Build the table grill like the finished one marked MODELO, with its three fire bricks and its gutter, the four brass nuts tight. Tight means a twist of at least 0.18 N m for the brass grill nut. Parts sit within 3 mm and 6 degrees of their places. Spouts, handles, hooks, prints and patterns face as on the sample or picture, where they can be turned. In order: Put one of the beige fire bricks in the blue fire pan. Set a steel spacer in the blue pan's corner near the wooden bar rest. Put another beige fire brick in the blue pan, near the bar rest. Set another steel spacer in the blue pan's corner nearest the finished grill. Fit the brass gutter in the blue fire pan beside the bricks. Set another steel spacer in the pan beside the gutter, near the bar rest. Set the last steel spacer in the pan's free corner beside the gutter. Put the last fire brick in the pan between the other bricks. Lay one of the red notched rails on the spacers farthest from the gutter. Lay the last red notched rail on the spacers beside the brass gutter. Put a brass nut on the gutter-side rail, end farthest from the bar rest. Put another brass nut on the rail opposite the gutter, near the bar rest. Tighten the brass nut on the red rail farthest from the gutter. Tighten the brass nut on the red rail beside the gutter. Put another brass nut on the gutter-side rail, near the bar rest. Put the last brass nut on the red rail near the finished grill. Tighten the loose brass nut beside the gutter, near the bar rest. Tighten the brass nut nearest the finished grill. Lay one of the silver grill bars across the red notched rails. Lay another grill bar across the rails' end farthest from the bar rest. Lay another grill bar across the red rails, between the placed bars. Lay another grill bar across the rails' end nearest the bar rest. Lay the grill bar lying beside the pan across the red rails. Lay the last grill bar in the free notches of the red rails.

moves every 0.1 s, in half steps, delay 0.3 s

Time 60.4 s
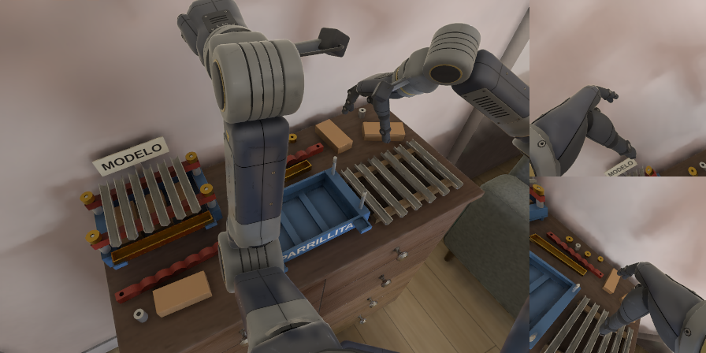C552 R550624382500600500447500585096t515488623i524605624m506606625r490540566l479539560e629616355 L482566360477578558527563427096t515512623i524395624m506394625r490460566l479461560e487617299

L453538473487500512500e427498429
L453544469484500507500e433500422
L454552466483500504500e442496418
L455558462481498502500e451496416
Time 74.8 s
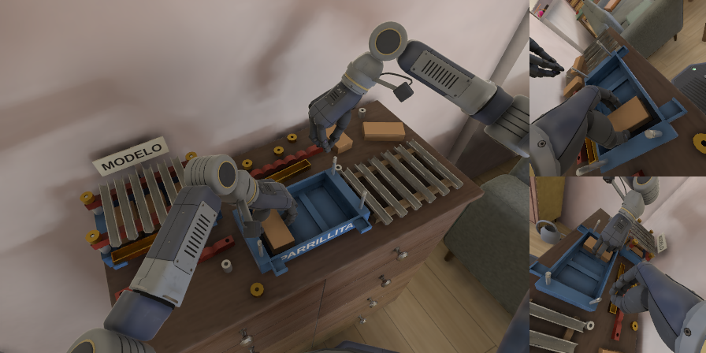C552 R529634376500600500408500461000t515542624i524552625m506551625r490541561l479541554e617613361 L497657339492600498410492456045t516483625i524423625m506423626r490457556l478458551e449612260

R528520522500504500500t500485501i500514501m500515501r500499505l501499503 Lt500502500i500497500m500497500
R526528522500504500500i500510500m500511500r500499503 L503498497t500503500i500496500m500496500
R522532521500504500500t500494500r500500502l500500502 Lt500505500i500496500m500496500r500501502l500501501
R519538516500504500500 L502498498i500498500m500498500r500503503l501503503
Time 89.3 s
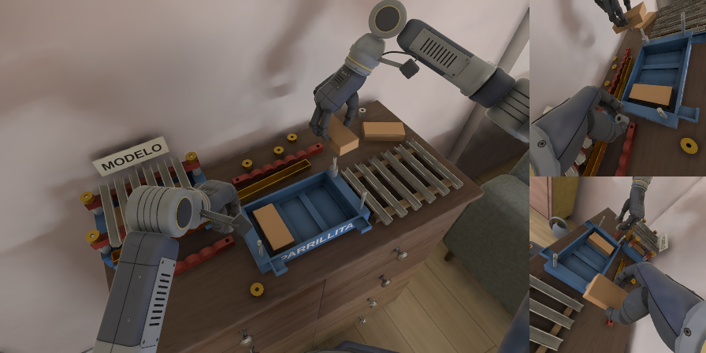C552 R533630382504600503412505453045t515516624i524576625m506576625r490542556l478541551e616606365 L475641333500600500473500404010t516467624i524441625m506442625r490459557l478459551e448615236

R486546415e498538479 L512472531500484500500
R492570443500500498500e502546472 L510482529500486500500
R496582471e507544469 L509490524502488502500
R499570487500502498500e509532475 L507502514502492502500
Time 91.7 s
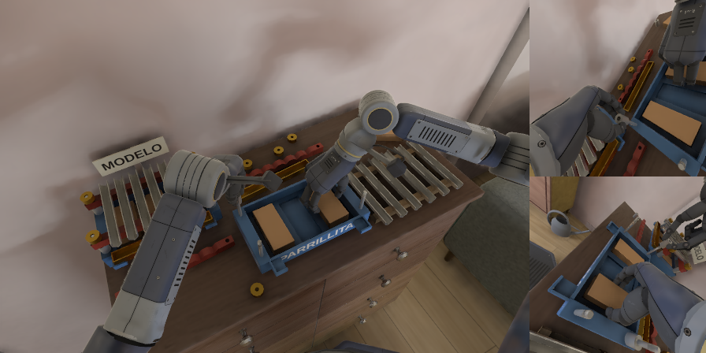C552 R528657354505600508411508456045t515516624i524576625m506576625r490543556l478541551e619625351 L479637345498600502494502400010t515466624i524441625m506442625r490457555l478458551e446611250

L501534496
L503536497t499485495i498506498m500509496e506514489
L500534498
L500524498t499486495
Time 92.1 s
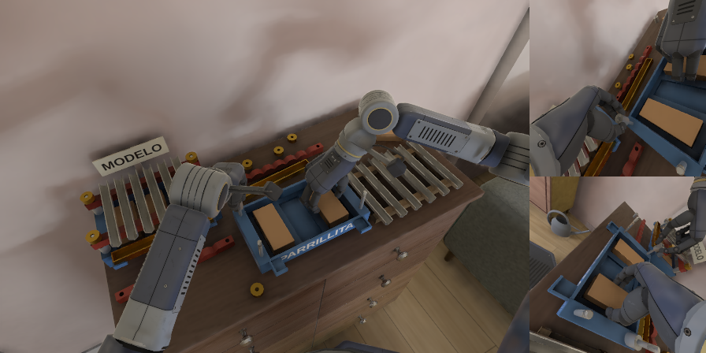C552 R528657354505600508411508456045t515516624i524576625m506576625r490543556l478541551e619625351 L479644345498600503494503400010t515467624i524441625m506442625r490457555l478458551e448615248

L502514498
hold
hold
hold
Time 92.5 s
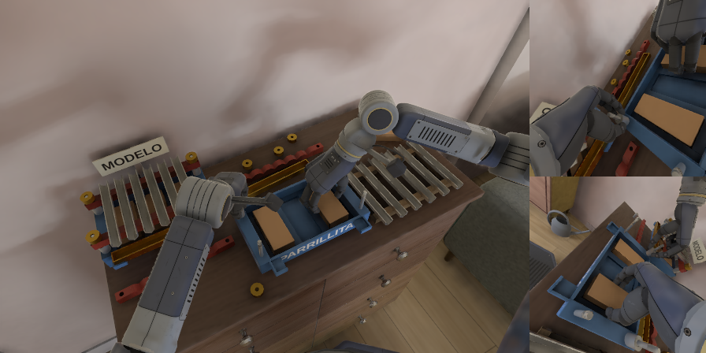C552 R528657354505600508411508456045t515516624i524576625m506576625r490543556l478541551e619625351 L479650345498600503494503400011t515467624i524441625m506442625r490457555l478458551e450618246

R500502498t501517497i499491499m499491498 L501502496t500489497i499505499m500506497
R500504498t500506500i500497500m500497500 Lt500496499i500502499m500502499
Rt500499500i500501500m500501500 Lt500501500i500499500m500499500
Rt500498500i500502500m500503500 Lt500502500i500498500m500498500
Rt500498500i500504500m500504500 Lt500504500i500497500m500497500
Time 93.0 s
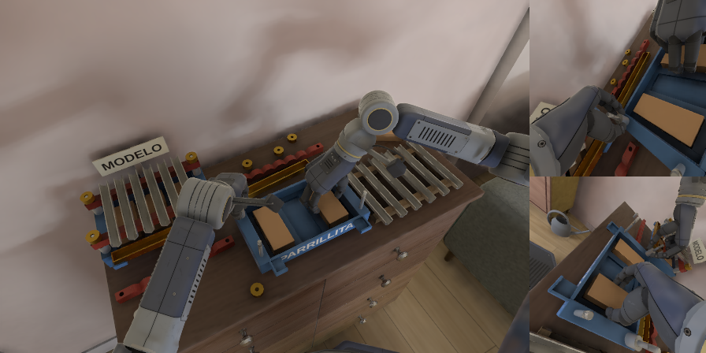C552 R528657354505600508411508456045t515516624i524576625m506576625r490543556l478541551e619626351 L479651345498600504494504400011t515467624i524441625m506442625r490457555l478458551e450619246

Rt500497500i500505500m500505500 L501500496t500504500i500496500m500496500
R500498498r500498504l500500503 L501498496t500507500i500493500m500490500r500502504l500502504
R502490498r500499504l500499503 L500492498t500504500m500492500r500501503l500501503
R502458498500506500500r500498507l501498506 L502476498r500502507l501502506
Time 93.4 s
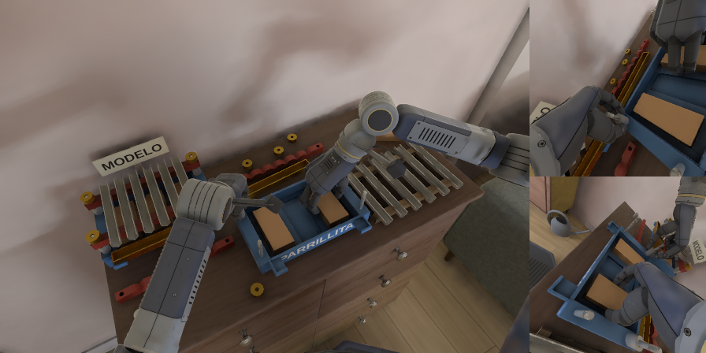C552 R527657354505600508411508456050t515513625i524578625m506579625r490543556l478541551e619626351 L479651345498600504494503400016t514470624i524438625m506439625r490457555l478458551e450619246

R503426503498512502500r500500504l500499504e496470526 L502458498500498500500t501501500m500499500r500501504l500501503
R510414521497518503500t501500500r500500504l500500503e504464528 L502444498502490500500
R521420543497524505500t500501500r500500502l500500502e514470519 L504438501502484498500r500500502l500500502
R532448568497528505500r500500502e525482506 L509448514502482498500
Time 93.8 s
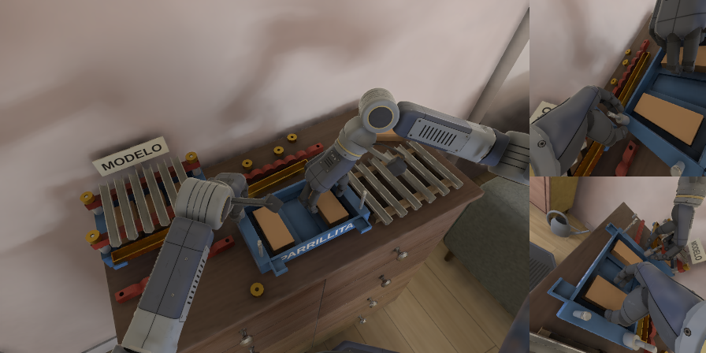C552 R527653354505600508410508458056t515511625i524582625m506582625r490542560l478540554e619624352 L479649345498600504494503400029t514475624i524432625m506431625r490459559l478460554e450618246

R540478589497528505500e532492495 L518464530502482500500r500500502
R544494600497528505500r500500501l501500501 L524492542502482500500r500500502l500500502
R543502602497528505500r500499501 L529518547502482500500r500500502
R544504600499528506500 L527534547500482500500
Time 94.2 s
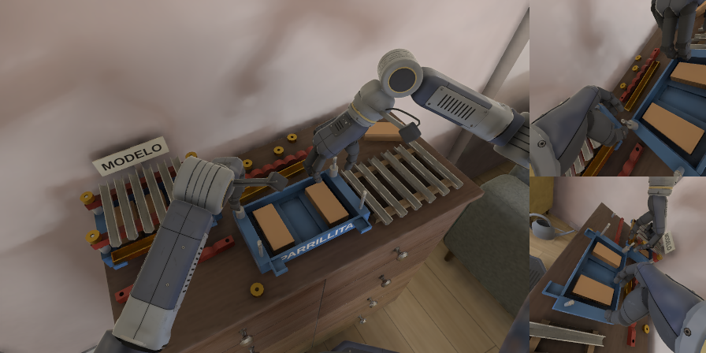C552 R531638363503600505404504474056t515511625i524582625m506582625r490541564l478540558e622618356 L479637346499600505504505400030t515476624i524431625m506431625r490460563l478461557e448613251

R542502597501528506500r500499501l500499501 L525538544502482500500l501500501
R543502595501528506500e514490501 L526538542504482501500e525510544
R542502597501528506500e511484506 L526538542502482500500e525508544
R542502597501528506500 L526540542502482498500e531510546
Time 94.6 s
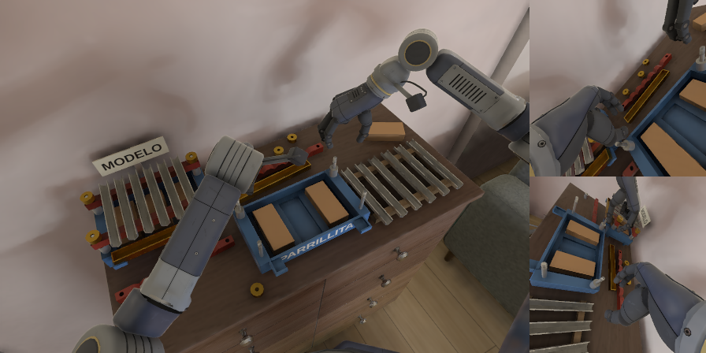C552 R541637386499600502400499495056t515511625i524582625m506582625r490541565l479540559e628618354 L485640356498600505518505402030t515476624i524431625m506431625r490460565l478461559e451614264

R542502597501528504500 L524540542502482500500e533510544
R542502597501528504500 L524538542504482501500e535508545
R541502595501528506500 L522538540504482501500
R539504592503526507500 L519536533502484500500
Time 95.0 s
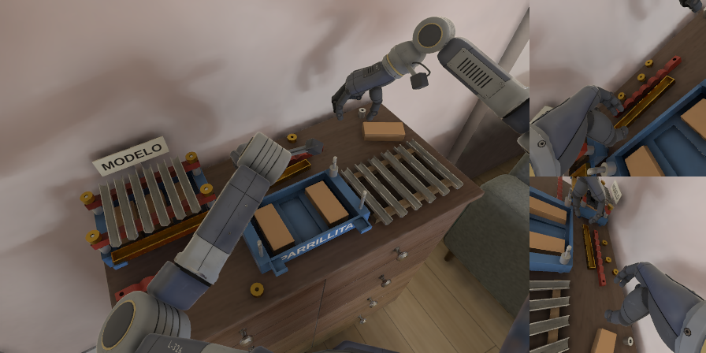C552 R550638405495600502401495514056t515511625i524582625m506582625r490540566l478539560e631616354 L490648365497600506530506405030t515476624i524431625m506431625r490460566l479461560e457616274

R538504588503526505500 L517530526502486500500
R529510566501520504500 L511524517502490500500
R516514540503514503500 L505518507
R505508515 L500508500502498500500
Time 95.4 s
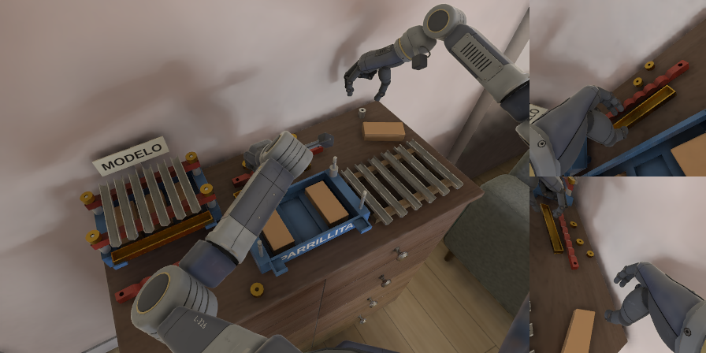C552 R561639430491599504408490537056t515511625i524582625m506582625r490540566l478539560e629612357 L496658376496600507544508410030t515476624i524431625m506431625r490460566l479461560e465618283

L499502496
R501498496
hold
Rt500504500i500496500m500496500
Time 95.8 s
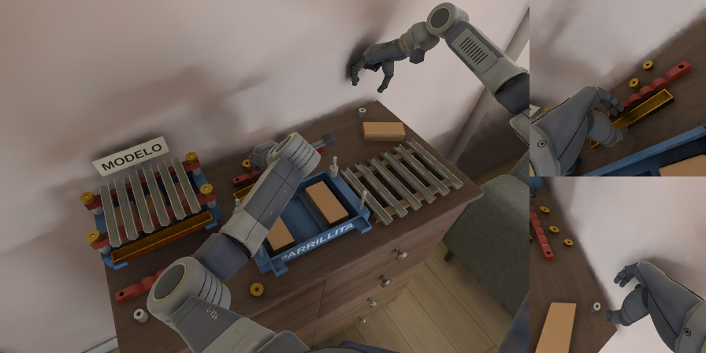C552 R565642441489599506413487547056t515511625i524582625m506582625r490540566l478539560e626611359 L497662379495600507548509413030t515476624i524431625m506431625r490460566l479461560e468619285

R498510498t500511500i500488500m500488500 L500500498
R499522496t500512500i500488500m500488500 L498502498
R499528496t500511500i500489500m500489500 L498504498500498498500
R499530496t500504500 L497506497
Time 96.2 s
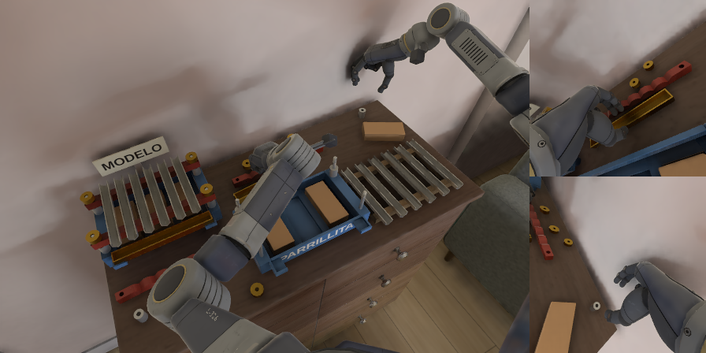C552 R565642441489599506413487547055t515512625i524581625m506582625r490540566l478539560e626611359 L497662379495600508548509413030t515476624i524431625m506431625r490460566l479461560e469619285

R499532496t500504500 L498506500
R498530498t500503499i499497499m500498499e496504499 L498508500
R498530498t501510498i499495499m500495499r500500498l501501498 L498508498
R501532496t500501500i499500500m500499500r500500501l501500500 L499506496
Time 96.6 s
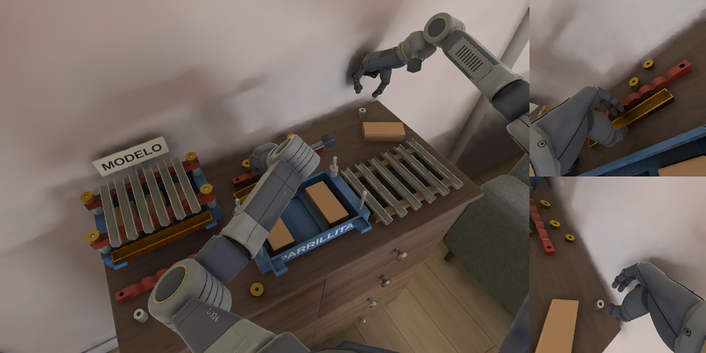C552 R565648441489599506413487547029t515524625i524568626m506568625r490540566l478539560e625614358 L497663379496600508549509413030t515476624i524431625m506431625r490460566l479461560e469620285

R499532496i500502500r500500501 L499504496
R498530498500500500500m500502501r500500501l500500501 L500504498
R498530498i501501500 L500504498
R499528496m500501500 L500504498
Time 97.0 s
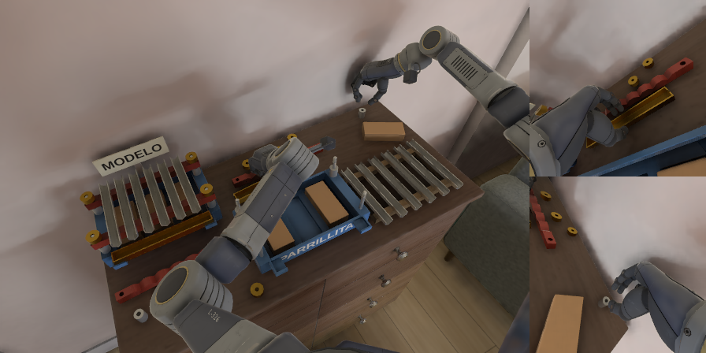C552 R565656441489599506413487547018t515531624i523564625m506564625r490540565l479539559e625616357 L497665379496600508549509413030t515476624i524431625m506431625r490460566l479461560e469620285

R501524496 L499504496
R501516496 L499502496
R499508496
L500500498
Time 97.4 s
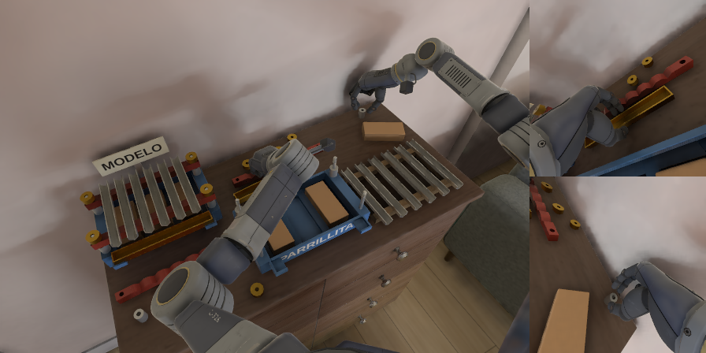C552 R565662441489599506413488547024t515527625i524567625m506566626r490540566l479539560e623618356 L497666379496600508549509413030t515476624i524431625m506431625r490460566l479461560e469621285

hold
hold
hold
L499498496
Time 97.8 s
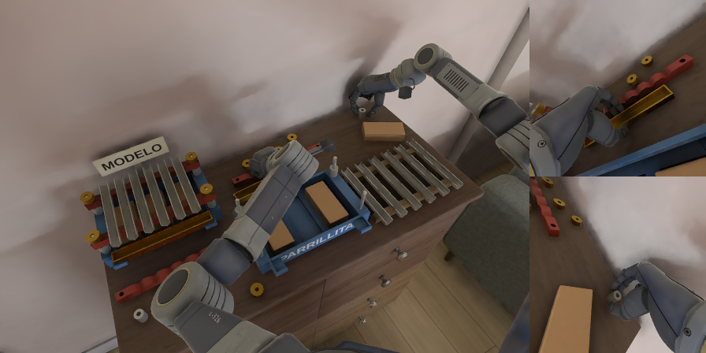C552 R565666441489599506413487547025t515527625i524567625m506567625r490540566l479539560e622619356 L497667379496600508549509413030t515476624i524431625m506431625r490460566l479461560e470621284

hold
R499496496
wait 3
R498500498t500506500i500496500m500495500 L500500498t500496500i499505500m500505500
L498502498
Rt500506500i500496500m500495500 Li500505500m500505500
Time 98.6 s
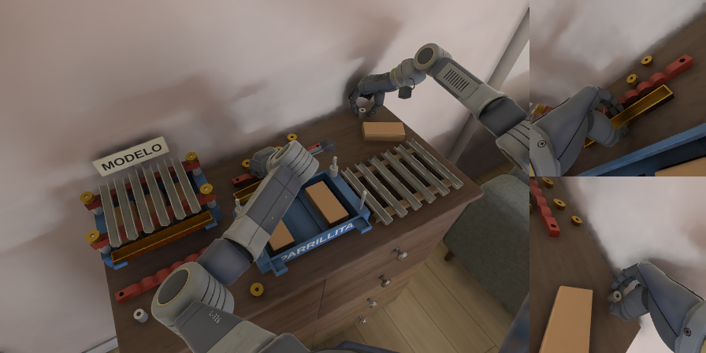C552 R565665441489599506413488547025t515527625i524567625m506567625r490540566l479539560e622619356 L497667379496600508549509413030t515476624i524431625m506431625r490460566l479461560e470621284

Ri500496500m500495500 Lt500501500i500503500m500505500
R501498496t500500499i500496500m500500499 Lt500498499m500502499
Ri500496500m500500499 Lt501491498i499504499m500504498r500500498l500500498
Ri500495500 Lt501483496i499506498m500505497r500500497
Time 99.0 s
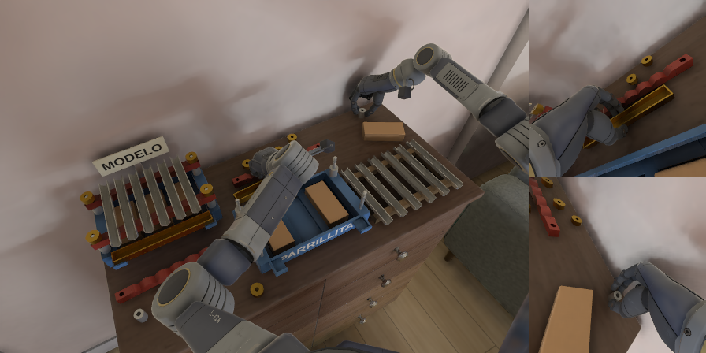C552 R565666441489599506413488547016t515531625i524563625m506563626r490540566l479539560e622619356 L497667379496600508549509413023t515473624i524435626m506435626r490460566l479461560e470621284

Ri500495500 Lt501482495i499507497m500506497l501500497
Ri500495500 Li499508497m499508497r500500497
R499494496t500503500i499499500m500499500 L501494496i499509497r500500497l501500498
R496470483500498500500t501509498i499498499m500496499r500500498l500500498 L501466496l500500498e492482510
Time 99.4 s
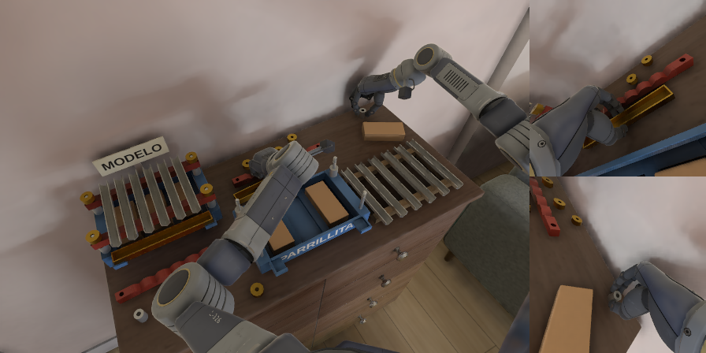C552 R565666441489599506413488547015t515531624i524558625m506563625r490540566l479539560e622619356 L497667379496600508549509413021t515472624i524436625m507436625r490460564l479461558e470621284

R493444466500496500500m500497499r500500497l501500497 L500434498m500508497r499500497l500500498
R491444439500492500500i499497499m500496499 L500412498
R486458413500488500500t500505499i499497499m500497499r500500497l501501497e535518469 L502406492r500499497l500500498
R482466402500488500500t499497502i500499501m500499501r500500503l500500503e534522464 L508408481500502500500
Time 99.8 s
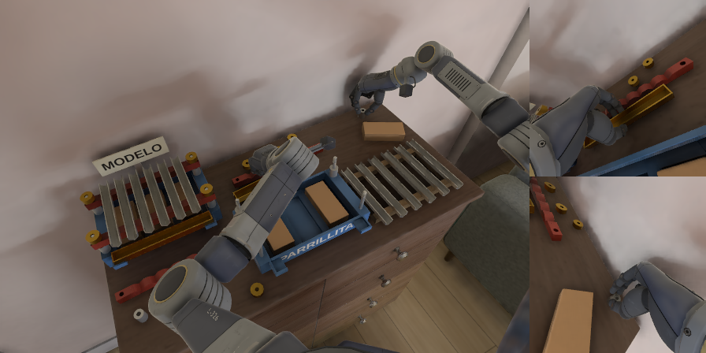C552 R564662439489599506412488546008t515535623i524555625m506561625r490540565l478539559e623619355 L497663379496600508549509413020t515471624i524436625m506436625r491460561l479460555e469620285

R480468402500486500500t499498502i501498501m500497501r500500503l500500503 L515418467r500499498l500499498
R480470402498486500500t499499502i501498501 L524436446500502500500e486484499
R483470400498486500500t500503501m500496501 L532456429e488496489
R484474413500488500500t500505500m500495500 L534478430t502484496r500499499l500499499e493506486
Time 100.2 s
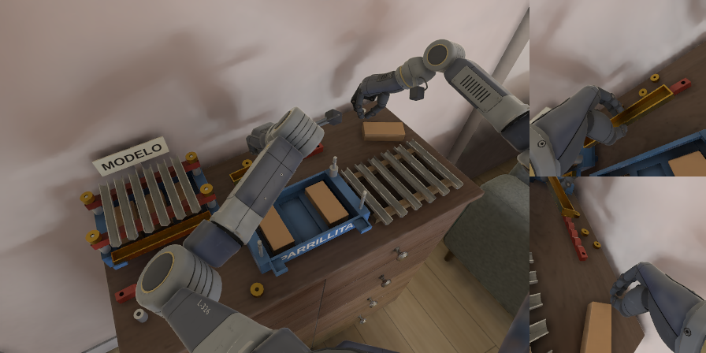C552 R561653420489599505409487539002t515538623i523553625m506558624r490540564l479539558e631623348 L498643377496600508548509413020t515472624i524436625m506436625r490459558l479460553e466613288

R490486451t500505500m500495500 L519492459
R497496487498498500500t500505499i499498499m500498499 L504498489
Rt501511496i498495498m499496498r500500498l500500498 Lr499499499l500499499
Rt502517493i498492496m499493496r500500497
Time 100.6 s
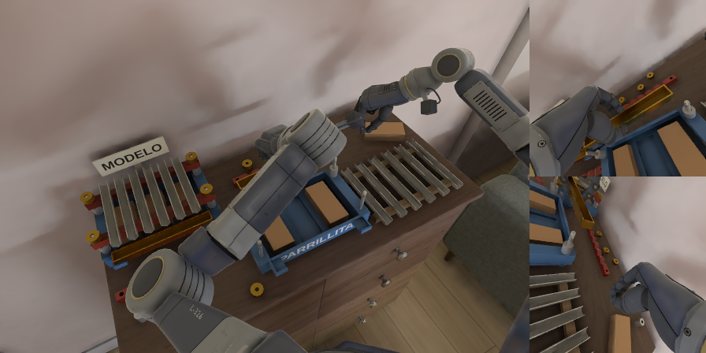C552 R557647401488599505406487530000t515540625i524551626m506553625r490540566l479539559e635628340 L505635363496600508548509413020t515472624i524437625m506436625r490458557l478459552e463612286

Rt501508497i499495498m500496498l501500497 L500498498500502500500
R501498494t501502499i500498499m500499499r500500497l501501497
Rr500500497
Rl500500498 L499498496
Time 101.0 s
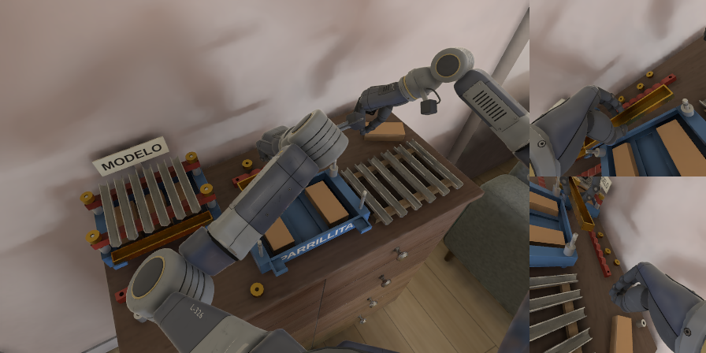C552 R557647401489599504405488530000t515544624i524550625m506551625r490540564l479539558e635628340 L505636363496600507548508413020t515472624i524437625m506436625r490457556l478458551e463612286

Rm500499500r500501498l500500499
L504488489
L512472472
Rr500501500 L523470450
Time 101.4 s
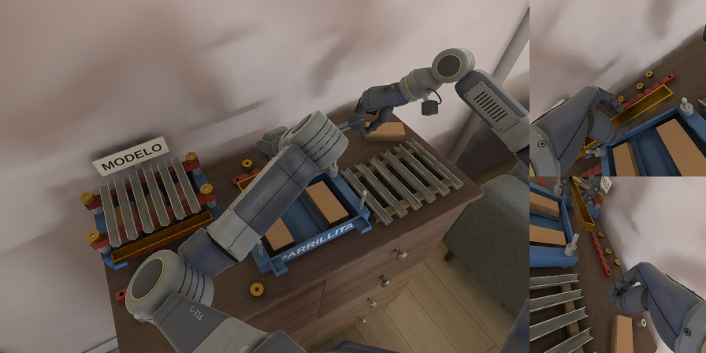C552 R557647401488599504405488530000t515542624i524550625m506552624r490540561l479540555e635628340 L505636363496600508547509412020t515472624i524437625m506436625r489457556l478458551e463612286

L536486426500502500500
L541502413e503516488
L542506411e504516491
L541514413500502500500e510522490
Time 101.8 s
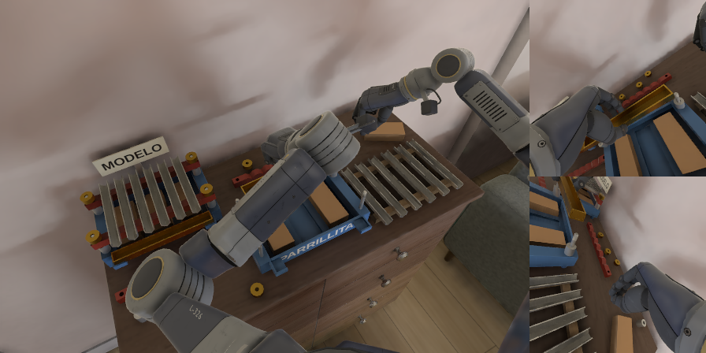C552 R557647401489599504405488530000t515542624i524550625m506552625r490541560l479540554e635628340 L509631355496600508547509412020t516472624i524437625m506436625r489457556l478458551e463612286

L541524415e515528489
L534542428e512530480
L526562448498502502500e505532468
L515566468e497526467
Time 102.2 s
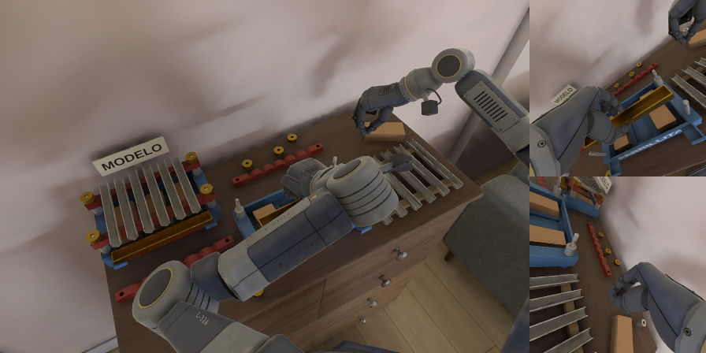C552 R557647401489599504405488530000t515542624i524550625m506552625r490541560l479540554e635628340 L518634336496600509546509411020t516472624i524437625m506436625r489457556l478458551e465617283

L505552485
L499532496
L498514498
hold
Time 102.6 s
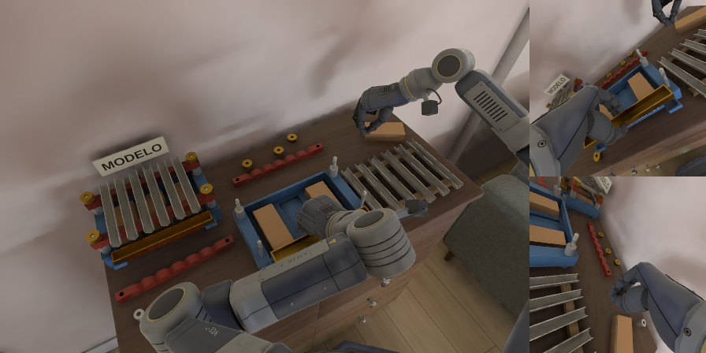C552 R557647401488599504405488530000t515542624i524550625m506552625r490541560l479540554e635628340 L523647327496600508545509411020t516472624i524437625m506436625r489457556l478458551e466623277

hold
hold
L500498498
hold
L500500500498502500500
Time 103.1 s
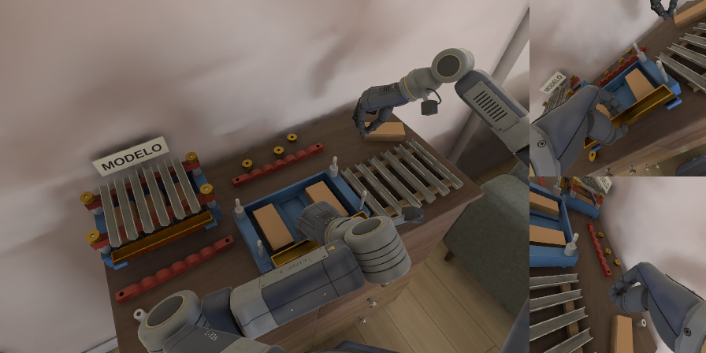C552 R557647401489599504405488530000t515542624i524550625m506552625r490541560l479540554e635628340 L522650327496600508545509411020t516472624i524437625m506436625r489457556l478458551e465625275

L500504500494502499500
L500508498
L500510498
L498508498
hold
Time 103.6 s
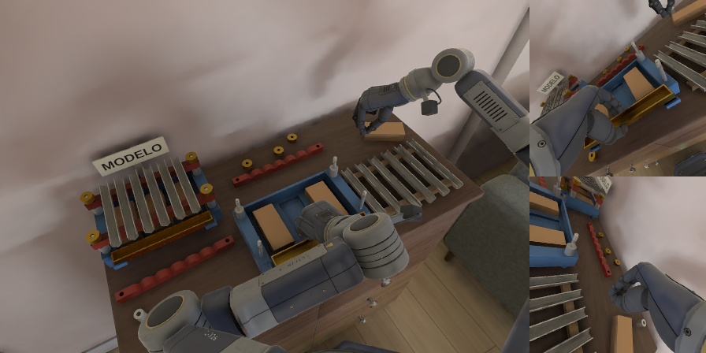C552 R557647401489599504405488530000t515542624i524550625m506552625r490541560l479540554e635628340 L522651327496600505544506410020t516472624i524437625m506436625r489457556l478458551e466625275

L501500496
hold
hold
L498498498
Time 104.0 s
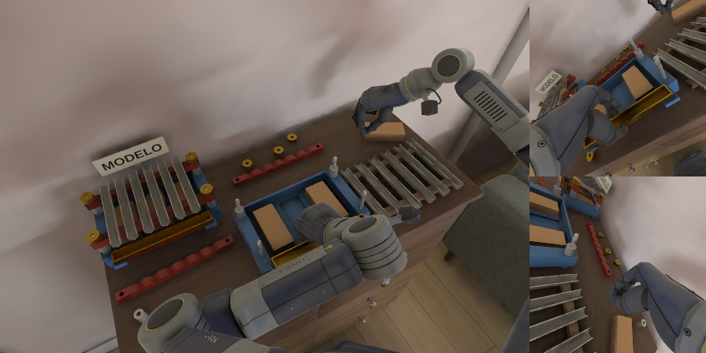C552 R557647401489599504405488530000t515542624i524550625m506552625r490541560l479540554e635628340 L522653327496600505544506410020t516472624i524437625m506436625r489457556l478458551e465625274

R501496496 Lt501487496i499506498m500505498
R499486496t500499500i500502500m500503500r500500502l500500501 L498500498t500496499i500502500m500502500
R500476500t500490501i500510501m500510501l500499502 L500502498t500501500i500499500m500499500
R502478509500502500500t500485501i501514501m500515501l501498503 Lt500502500i500498500m500498500
R504488519500504500500t500485500i500515500m500513500r500500502l501499503 L501500496t500503500i500497500m500497500
R506500530500506500500t500491500l500500502 Lt500503500i500496500m500496500
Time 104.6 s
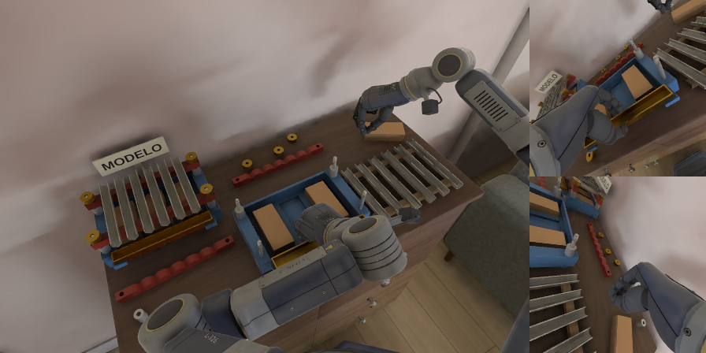C552 R557647401489599504405488530000t515542624i524550625m506552625r490541560l479540554e635628340 L522653327496600505544506410021t516472624i524436625m507436625r489457556l478458551e465625274

R506510536500508500500r499500502 Li500497500
R506514538500508500500r499500502l500500501 L498498498i500498500r500501504l501502502
R506514536500508500500l500500501 L498490498i500499500m500499500l500501503
R508514537502508500500 L495462495i500499500m500499500r500502507l500501504
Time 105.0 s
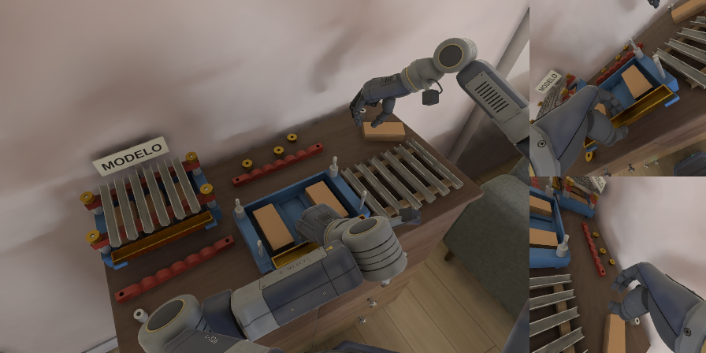C552 R558644405489599504406488533024t515527624i524566625m506567625r490541563l479539558e635625343 L523653327496600505544506410027t515475624i524433625m507433625r489457556l478458551e466625274

R508516537502508500500r500499501 L486438491l500501503e494482517
R506516536500508500500 L457440482498500498500r500500504l501502504e470478487
R506516536500508500500 L426452472r500500502e448480446
R505516536502508500500 L410464464r500500502l501501503e443484414
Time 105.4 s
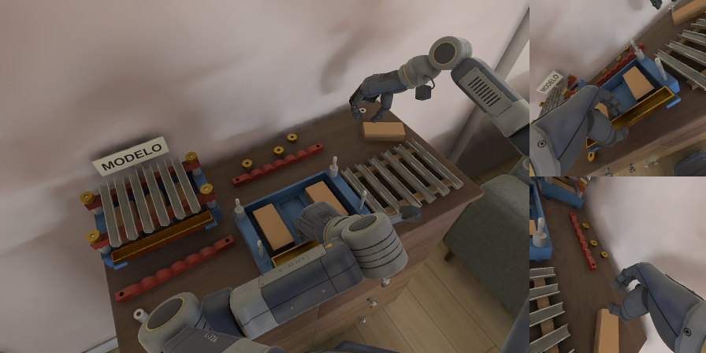C552 R560647414489599504408488538027t515526625i524568625m506568625r490541565l478539559e633624345 L522650327496600505544506410031t515477624i524431625m507431625r490459560l478459554e466625275

R505514534502508498500 L406472461498500500500r500500502e449484397
R507514534502508498500 L408474464r500500502e459482389
R508516537500508500500 L410474464498500498500l500500501e474482386
R508518537500508500500 L408476464e486484384
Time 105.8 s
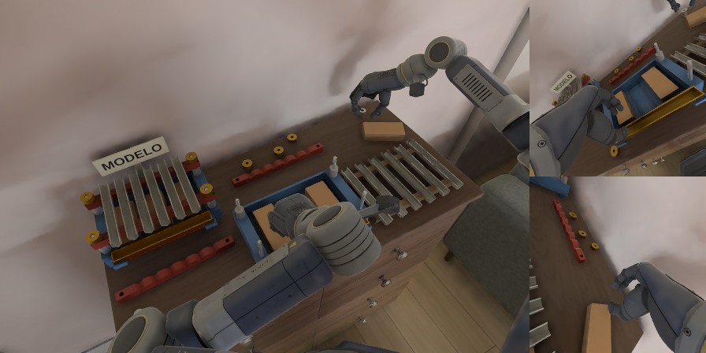C552 R562651422489599505411488543027t515526625i524568625m506568625r490540566l478539559e631623348 L511640323497600504544505410031t515477624i524430625m507430625r490459564l478461557e456621265

R508518537502508500500 L407476466498500500500e495486390
R507516532502508500500 L407474466498498500500e505484401
R507514526500506500500 L407474466498498498500
R504514521500506500500 L408474464498500500500
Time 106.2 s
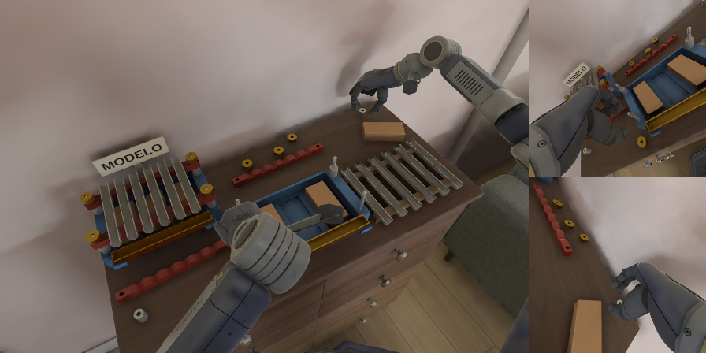C552 R563655432490599505414488549027t515526625i524568625m506568625r490540566l478539559e628621352 L487633315499600503544503410031t515477624i524430625m507430625r490459566l478461559e449617239

R504512517 L410476464498500500500
R502510509502502500500 L419478468
R502510502 L434482475498500500500
L462490486e499486484
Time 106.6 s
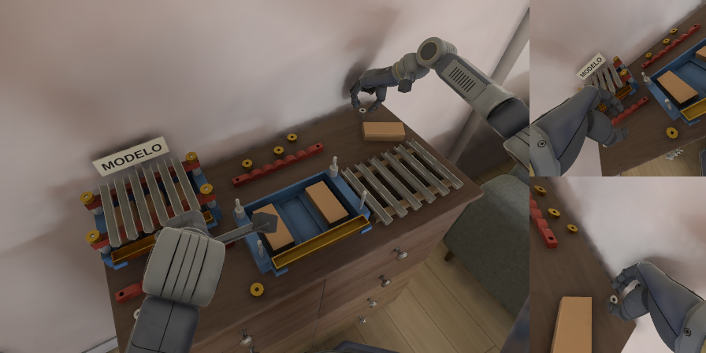C552 R565659439490599506416488554027t515526625i524568625m506568625r490540566l478539559e625619354 L467628307500600501544501410031t515477624i524430625m507430625r490459566l478461559e451614219

hold
hold
hold
hold
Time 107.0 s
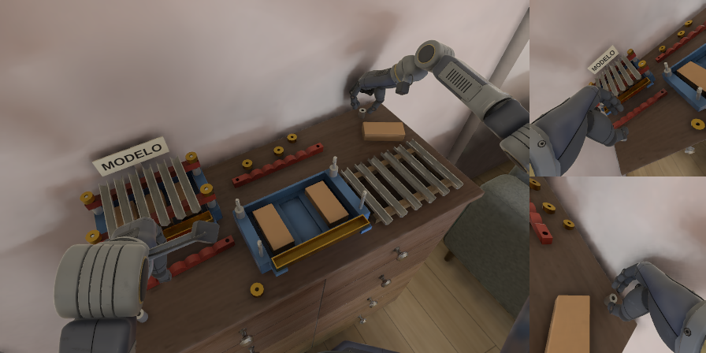C552 R565661440490599507417488554027t515526625i524568625m506568625r490540566l478539559e624619354 L452624303500600500544500410031t515477624i524430625m507430625r490459566l478461559e453612211

hold
hold
R502500498
hold
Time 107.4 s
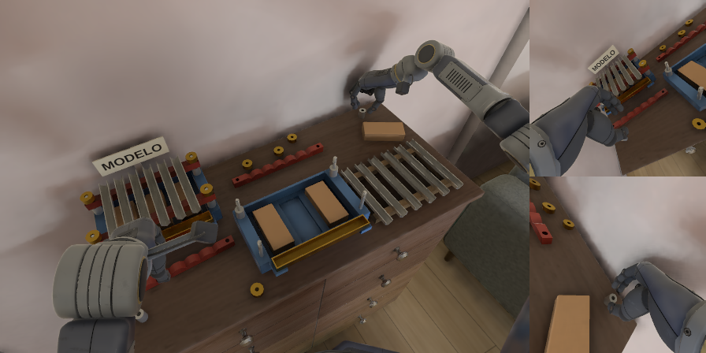C552 R565661440490599507417488554027t515526625i524568625m506568625r490540566l478539559e624619354 L452624303500600500544500410031t515477624i524430625m507430625r490459566l478461559e453611211

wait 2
R500508498500502500500
R502520498
R500522498
R500516498
